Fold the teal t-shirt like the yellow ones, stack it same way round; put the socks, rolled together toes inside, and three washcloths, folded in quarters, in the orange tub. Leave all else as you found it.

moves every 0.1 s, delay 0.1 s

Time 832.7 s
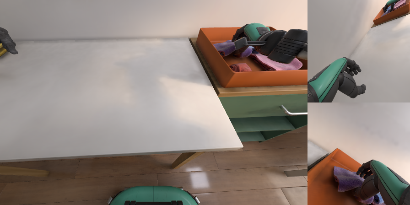C554 R587556372506581558508441581038t515520624i521573625m504573625r487574621l473575609e623523250 L399536322508599511447514416040t515480624i521426625m504426625r487425622l472423609e372536226 E500532

R500490492490500502500
R500488492489501501500e499488501
R499485493489500501500e498486502
R498484494488500501500
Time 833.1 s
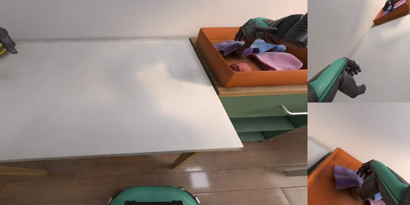C554 R587552368505589546510454588038t515520624i521573625m504573625r487574621l473575609e623519249 L399536321508599511447514416040t515480624i521426625m504426625r487425622l472423609e372536226 E500532

R498482496489501502500
R497481499491503502500
R495481503493504501500
R493481507494505501500
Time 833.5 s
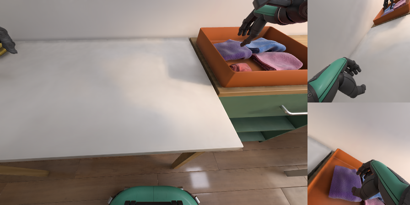C554 R586546367504594533513466593038t515520624i521573625m504573625r487574621l473575609e621514252 L399536321508599512447514416040t515480624i521426625m504426625r487425622l472423609e372536227 E500532

R493482510495506501500
R493483511496507500500
R493487512497508500500
R494491512498510500500
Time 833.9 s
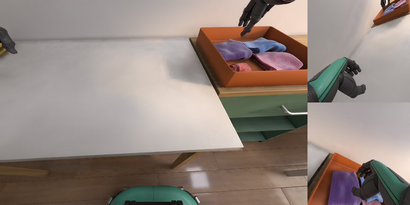C554 R583538371505597525523475594038t515520624i521573625m504573625r487574621l473575609e616509260 L399536321508599511447514416040t515480624i521426625m504426625r487425622l472423609e373536226 E500532

R495493512499511500500
R495494512500511500500
R496496511500511500500
R497498509500509499500e485493513
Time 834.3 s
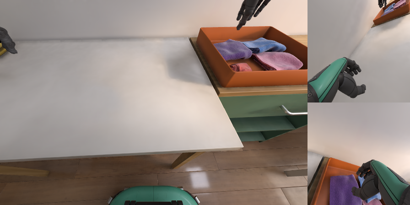C554 R581535376509597522537477590038t515520624i521573625m504573625r487574621l473575609e609505267 L399536321508599511447514416040t515480624i521426625m504426625r487425622l472423609e373536226 E500532

R498498505500505499500e491495507
Re497498502
hold
hold
R498502502500497501500t500502500i500498500m500499500r500499500l500499500
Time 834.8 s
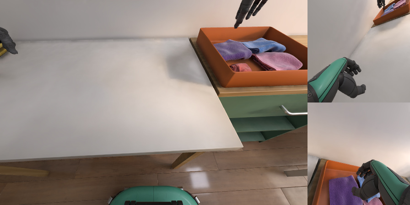C554 R580535378511597521543477587038t515520624i521573625m504573625r487574621l473575609e604504271 L399536321508599511447514416040t515480624i521426625m504426625r487425622l472423609e373536227 E500532

R496504504499494501500t500504500i500499500
R496506506498492501500t500501500i500499500
R495508507497490501500t500504499i500498500m500499500
R493511507496488501500t500499500i500499500
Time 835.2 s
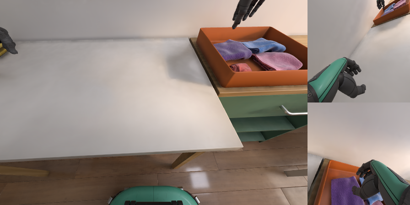C554 R579537380508598520537478590034t515523624i521572625m504572625r487573621l473575609e604505272 L399536321508599511447514416040t515480624i521426625m504426625r487425622l472423609e373536226 E500532

R493511507496486501500
R493513507496485501500i500501500
R494515507496485501500e497505504
R496516507496485501500
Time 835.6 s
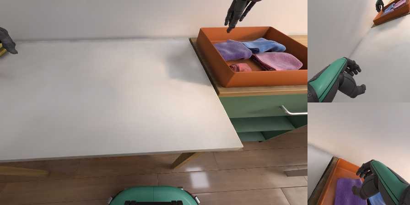C554 R576542383503599515518485597034t515522624i521571625m504572625r487573621l473575609e603508274 L399536321508599511447514416040t515480624i521426625m504426625r487425622l472423609e373536226 E500532

R498516506495485501500
R498518505495485501500
R499517504495486500500
R499516503496487499500
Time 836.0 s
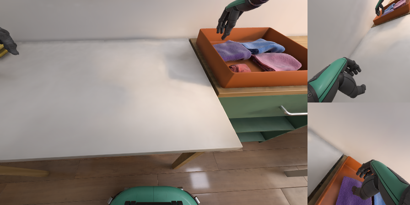C554 R574549385500600509499491600035t515522624i521572625m504572625r487573621l473575609e601512277 L399537322508599512447514416040t515480624i521426625m504426625r487425622l472423609e373536227 E500532

R499514502496488500500
R500512502497491500500
R500509501498494500500
R500504500499496500500
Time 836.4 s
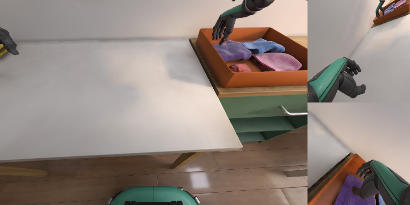C554 R574557387499600502479498598035t515522624i521572625m504572625r487573621l473575609e598516280 L399537322508599511447514416040t515480624i521426625m504426625r487425622l472423609e373536227 E500532

R500501500
hold
hold
R499502498
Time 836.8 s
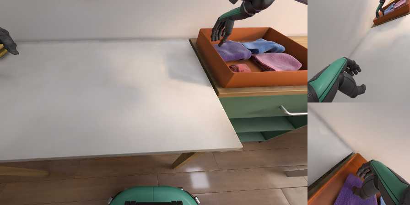C554 R574558387499600501476499597035t515522624i521572625m504572625r487573621l473575609e597517281 L399537322508599511447514416040t515480624i521426625m504426625r487425622l472423609e373536227 E500532

R499504497500500499500
R498506496499500499500
R498507495
R498507495
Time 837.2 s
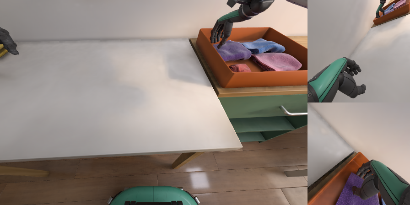C554 R573560386500600500476500597035t515522624i521572625m504572625r487573621l473575609e598517280 L399537322508599511447514416040t515480624i521426625m504426625r487425622l472423609e372536227 E500532

R499506497500499499500
R499503498
hold
hold
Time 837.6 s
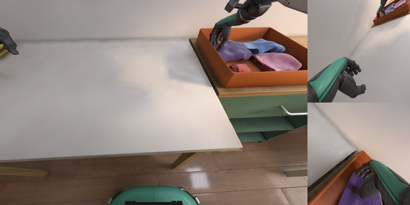C554 R573562384501600500475500597035t515522624i521572625m504572625r487573621l473575609e599518280 L399537322508599511447514416040t515480624i521426625m504426625r487425622l472423609e373536227 E500532

R500500500
R500501500
R500502500
R500502500
R500503499
R500503499
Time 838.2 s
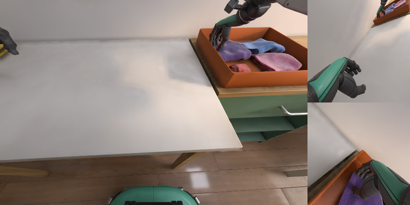C554 R573563384501600500475500597035t515522624i521572625m504572625r487573621l473575609e599518280 L399537322508599511447514416040t515480624i521426625m504426625r487425622l472423609e373536227 E500532

R500503500
hold
R500503500
hold
Rt501499501m500501501
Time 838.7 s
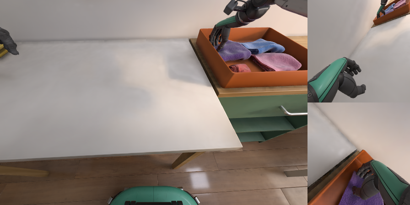C554 R573564385501600500475500597034t514522625i521572625m504572625r487573621l473575609e599518280 L399537322508599512447514416040t515480624i521426625m504426625r487425622l472423609e373536227 E500532

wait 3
Rt502498500i500500501
Rt501503500i500498501m500497500r500498500l500497500
R500503499t501506500i500495500m500495500r500495500l500495500
R500503498i500493500m500495500
R501503498t501506500i500493500m500495500r500495500l500495500
R501503498t501506500i500494500m500495500r500495500l500495500
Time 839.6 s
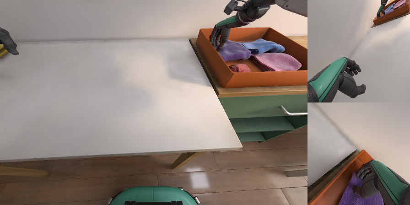C554 R573564384501600500475500597027t514525625i521568626m504568626r487569621l473570609e600518280 L399537322508599512447514416040t515480624i521426625m504426625r487425622l472423609e373536227 E500532

R501503498t501506500i500493500m500495500r500495500
R501503497t501506500i500493500m500494500r500495500l500495500
R501503497t500507499i500493499m500494499r500495500l500495500
R501503498t500507499i500492499m500494500r500495500
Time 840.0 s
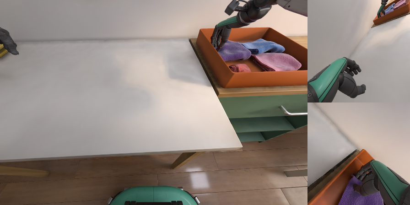C554 R573563383501600500475500597016t515530625i521560626m504562626r487564622l473565609e601518279 L399537322508599512447514416040t515480624i521426625m504426625r487425622l472423609e373536227 E500532

Rt501507499i500492499m500495500r500495500l500495500
Rt501502499m500495500r500495500l500495500
Ri500498499m500494499r500494500l500495500
R501504499m500493499r500494500l500495500
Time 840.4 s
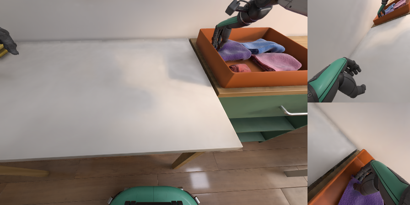C554 R573563383501600500475500597010t514531625i521556627m504557626r487558622l473559609e602518278 L399537322508599512447514416040t515480624i521426625m504426625r487425622l472423609e373536227 E500532

Rm500493499r500494500l500495500
Rm500493499r500494499l500495500
Ri500497499m500498499r500494499l500495500
Rt502517495i499491497m501495497l500496500
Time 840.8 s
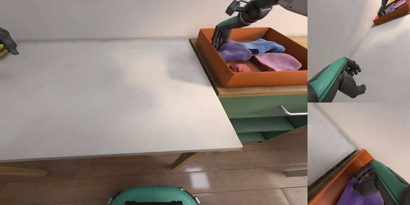C554 R573563382501600500475500597009t515530625i521556626m504552627r487552622l473553609e602518278 L399537322508599512447514416040t515480624i521426625m504426625r487425622l472423609e373536227 E500532

Rt503530489i499484494m501492495
Rt505538483i498480491m501489494
hold
hold
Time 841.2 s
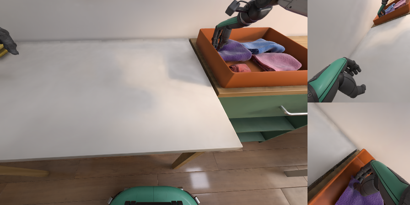C554 R573564382501600500475500597004t515533624i522553625m504552626r487549622l473549609e602518278 L399537322508599512447514416040t515480624i521426625m504426625r487425622l472423609e373536227 E500532

Rt504535483i496482492m501488494
Rt504536483
Rm501487494
Ri499480491
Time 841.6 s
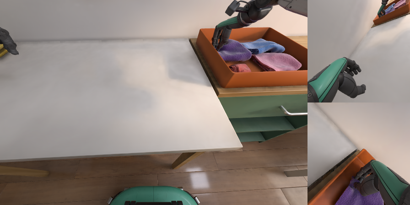C554 R573564382501600500475500597003t514534624i520553626m503552626r487548622l473549609e602518278 L399537322508599512447514416040t515480624i521426625m504426625r487425622l472423609e373536227 E500532

R500500500
R501498500t505535483i500478490m504487494
R501496499501501501500i499478490
R502491498
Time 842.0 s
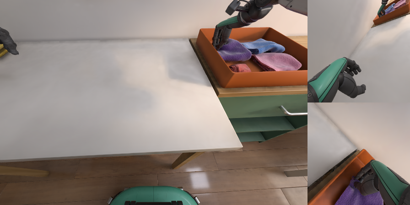C554 R573563382501600500475500597001t515536624i520554626m501551626r487548622l473549609e602518278 L399537322508599511447514416040t515480624i521426625m504426625r487425622l472423609e373536227 E500532

R502486496502501501500m502486493
R501483495502501501500
R502482494503501501500
R502482494503501501500
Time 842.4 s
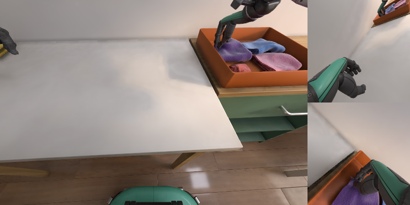C554 R574558381499600503476497597001t517536624i522553626m508552627r487548622l473549609e604517276 L399537322508599512447514416040t515480624i521426625m504426625r487425622l472423609e373536227 E500532

R502483493503502501500
R501483492
R502484491502501501500
R502487492502501501500
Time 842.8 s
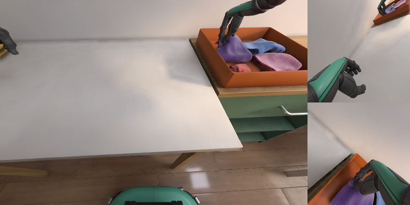C554 R574551379498600507478493597001t517536624i522553626m508551627r487548621l473549609e607515272 L399537322508599511447514416040t515480624i521426625m504426625r487425622l472423609e372536227 E500532

R502490494502501500500
R500494496
hold
hold
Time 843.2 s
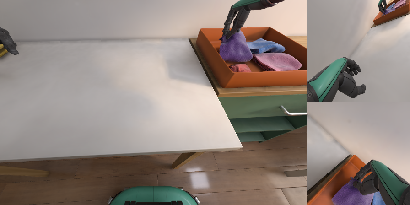C554 R575546376498600510480490597001t517536624i522553626m508551627r487548621l473549609e610514269 L399537322508599511447514416040t515480624i521426625m504426625r487425622l472423609e372536227 E500532

hold
hold
R501497497501501500500
R502493495
R503489492501501501500e505494493
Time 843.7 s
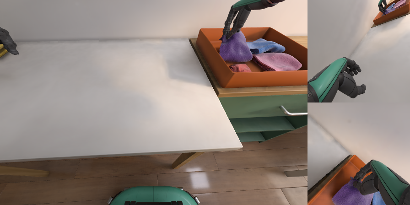C554 R575546375498599510480490597001t517536624i522553626m508551627r487548621l473549609e610514269 L399537322508599511447514416040t515480624i521426625m504426625r487425622l472423609e373536226 E500532

R503487490501501501500
R503486488501501500500
R502486487501501500500
R503487486502501500500
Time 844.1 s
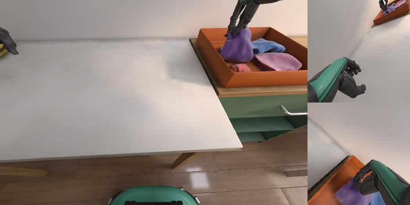C554 R576541371497599512482488598001t517536624i522553626m508551627r487548621l473549609e613512265 L399537322508599511447514416040t515480624i521426625m504426625r487425622l472423609e373536227 E500532

R503488485502501500500
R503489484502502501500
R502491484502502501500
R501492484501502500500
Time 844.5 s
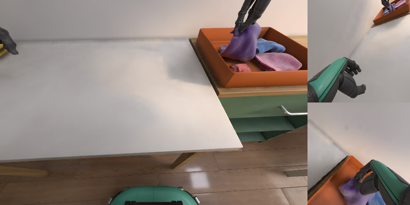C554 R577535365497599515484485598001t517536624i522553626m509551627r487548621l473549609e617512259 L399537322508599511447514416040t515480624i521426625m504426625r487425622l472423609e373536227 E500532

R501494485501502500500
R501495487
R501496489501501500500
R500498494
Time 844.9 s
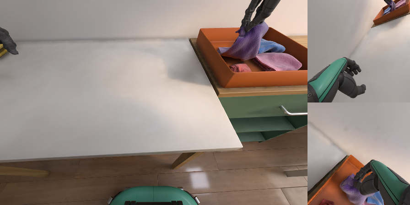C554 R578533359498599517486483598001t517536624i522553626m509551627r487548621l473549609e620513254 L399537322508599511447514416040t515480624i521426625m504426625r487425622l472423609e373536227 E500532

R500499498
hold
hold
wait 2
R501496500
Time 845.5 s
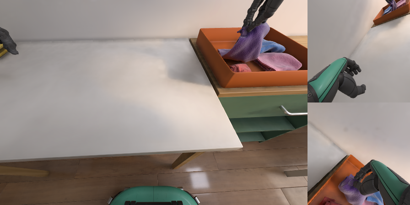C554 R578532357498598517487482598001t517536624i522553626m509551627r487548621l473549609e620513253 L399537322508599511447514416040t515480624i521426625m504426625r487425622l472423609e373536227 E500532

R502492500
R502488501501500500500
R502485502
R503483502501500501500
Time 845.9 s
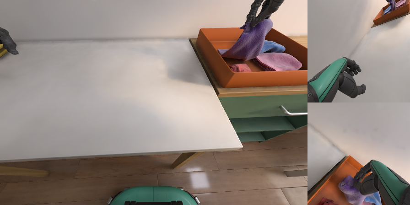C554 R579528358498598518487482597001t517536624i522553626m509551627r487548621l473549609e620513254 L399537322508599511447514416040t515480624i521426625m504426625r487425622l472423609e372536227 E500532

R504482503e497493502
R505480504501500500500e496491503
R505478505502500500500e496493504
R505478506502500500500e495492505
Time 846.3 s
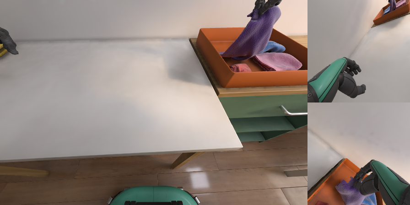C554 R580521359497598519487481597001t517536624i522553626m509551627r487548621l473549609e619510255 L399537322508599511447514416040t515480624i521426625m504426625r487425622l472423609e372536227 E500532

R505478507503500500500
R506478508503501500500
R506478510503502500500
R506478512503502500500
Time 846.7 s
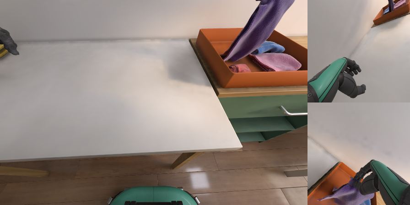C554 R583513363497597523487477597001t517536624i522553626m509551627r487548621l473549609e616507257 L399537322508599512447514416040t515480624i521426625m504426625r487425622l472423609e372536227 E500532

R506479513503502500500
R506481513504502500500
R506483512504502500500
R505485512504501500500
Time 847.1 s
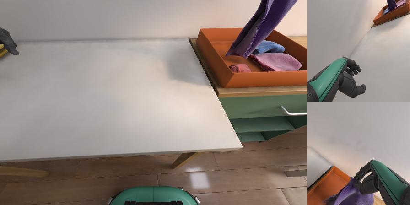C554 R585504368497596527490473596001t517536624i522553626m509552627r487548621l473549609e613504261 L399537322508599511447514416040t515480624i521426625m504426625r487425622l472423609e373536227 E500532

R503486513504501500500
R503489513503502501500
R502490511503502500500
R502492509503501500500
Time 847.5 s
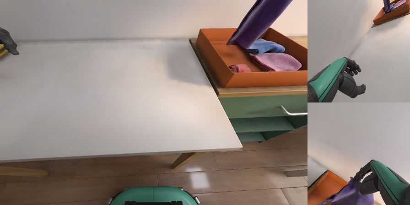C554 R587498375497595532493468595001t517536624i522553626m509552627r487548621l473549609e609502265 L399537322508599511447514416040t515480624i521426625m504426625r487425622l472423609e373536227 E500532

R502494507502501500500
R501497504
hold
hold
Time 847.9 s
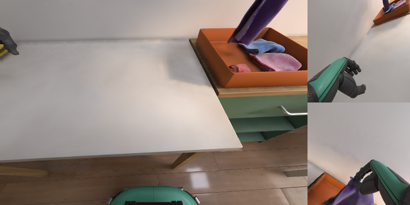C554 R588496377497594534494466594001t517536624i522553626m509552627r487548621l473549609e607501267 L399537322508599511447514416040t515480624i521426625m504426625r487425622l472423609e372536227 E500532

hold
hold
hold
hold
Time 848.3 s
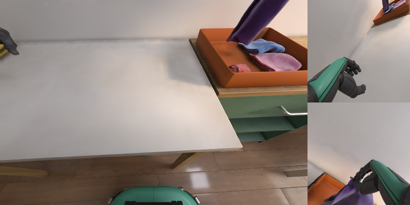C554 R588496377498594534494466594001t517536624i522553626m509552627r487548621l473549609e607501267 L399537322508599511447514416040t515480624i521426625m504426625r487425622l472423609e372536227 E500532

hold
hold
hold
hold
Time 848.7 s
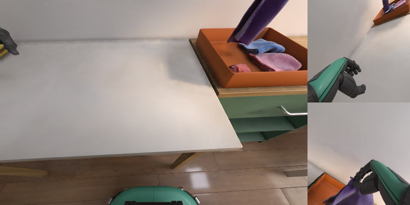C554 R588496377498594534494466594001t517536624i522553626m509552627r487548621l473549609e607501267 L399537322508599511447514416040t515480624i521426625m504426625r487425622l472423609e373536227 E500532

hold
hold
hold
hold
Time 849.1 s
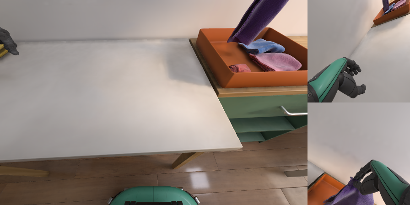C554 R588496377498594534494466594001t517536624i522553626m509552627r487548621l473549609e607501267 L399537322508599511447514416040t515480624i521426625m504426625r487425622l472423609e373536227 E500532

hold
hold
hold
hold
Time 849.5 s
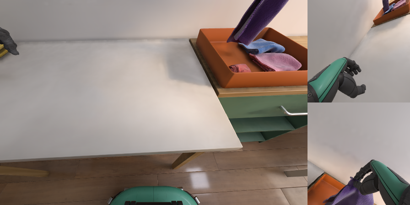C554 R588496377498594534494466594001t517536624i522553626m509552627r487548621l473549609e607501267 L399537322508599511447514416040t515480624i521426625m504426625r487425622l472423609e373536227 E500532

hold
hold
hold
hold
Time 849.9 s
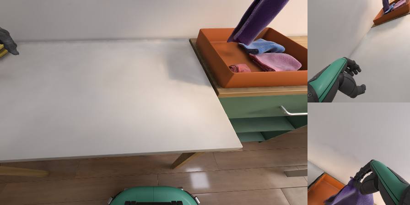C554 R588496377498594534494466594001t517536624i522553626m509552627r487548621l473549609e607501267 L399537322508599511447514416040t515480624i521426625m504426625r487425622l472423609e373536227 E500532

hold
hold
hold
hold
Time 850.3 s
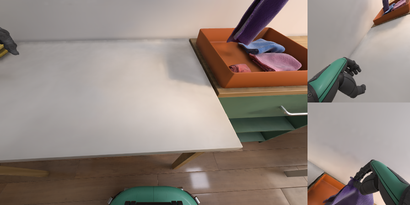C554 R588496377498594534494466594001t517536624i522553626m509552627r487548621l473549609e607501267 L399537322508599511447514416040t515480624i521426625m504426625r487425622l472423609e373536227 E500532

hold
hold
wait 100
R500503493500498500500
R499507487500496500500
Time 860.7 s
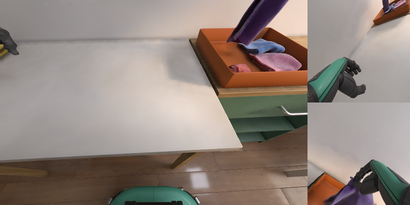C554 R588496377498594534494466594001t517536624i522553626m509552627r487548621l473549609e607501267 L399537322508599511447514416040t515480624i521426625m504426625r487425622l472423609e373536227 E500532

R499510485499494500500e513506487
R498511486499493500500
R497512488499492500500
R496514491499492500500
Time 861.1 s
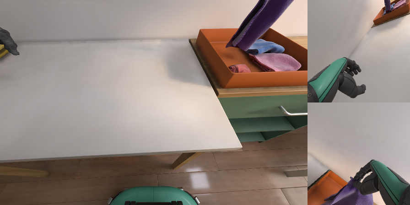C554 R587500372495594533486467593001t517536624i522553626m509552627r487548621l473549609e612504262 L399537322508599512447514416040t515480624i521426625m504426625r487425622l472423609e372536227 E500532

R496515495498492500500
R495516499498492500500
R494515505497494499500
R493515512496497499500
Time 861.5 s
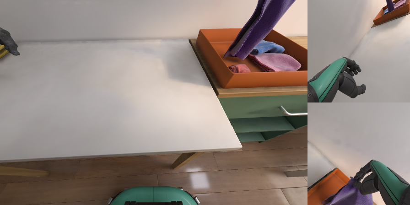C554 R585506369492595530475469592001t518536624i522553626m509551627r487548621l473549609e614507261 L399537322508599511447514416040t515480624i521426625m504426625r487425622l472423609e373536227 E500532

R492513518497500499500
R492511520499502500500
R493509520500503500500t502535483
R494509519
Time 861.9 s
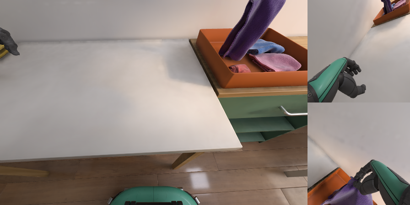C554 R582512375492596526473473592001t518536624i522553626m509551627r487548621l473549609e610507267 L399537322508599511447514416040t515480624i521426625m504426625r487425622l472423609e373536227 E500532

R493510518499503499500
R494511517500504500500e490498510
R495512515501504500500e493498507
R496512512500503500500
